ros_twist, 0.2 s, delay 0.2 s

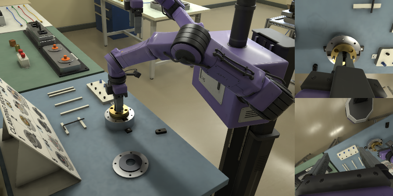R 345 -357 322, 0 0 -100, 0 100 0, 94. L 470 -101 73, 0 0 -100, 13 -99 0, 12. Base. Camera 593 786 680, -22 -82 -53, -97 25 2

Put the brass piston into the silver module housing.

right_twist: {linear: {x: 0.000, y: 0.000, z: 0.000}, angular: {x: 0.00, y: 0.00, z: 0.00}}
right_gripper: {position: 0.094}
left_twist: {linear: {x: -0.001, y: -0.001, z: -0.026}, angular: {x: 0.00, y: 0.00, z: 0.00}}
left_gripper: {position: 0.030}
cmd_vel: {linear: {x: 0.000, y: 0.000}, angular: {z: 0.00}}
